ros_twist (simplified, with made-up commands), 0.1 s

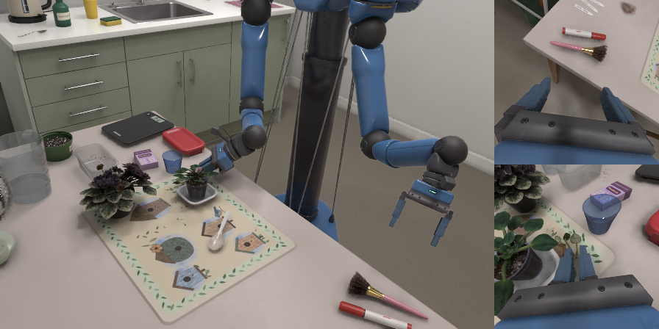R 566 -89 30, 54 -61 -58, -75 -66 0, 14. L 519 575 108, 62 -3 -78, 9 -99 11, 94. Camera 1389 632 760, -71 -46 -54, -57 82 5

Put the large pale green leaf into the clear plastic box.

right_twist: {linear: {x: 0.019, y: -0.014, z: -0.017}, angular: {x: 0.00, y: 0.00, z: 0.00}}
right_gripper: {position: 0.014}
left_twist: {linear: {x: 0.000, y: 0.000, z: 0.000}, angular: {x: 0.00, y: 0.00, z: 0.00}}
left_gripper: {position: 0.094}
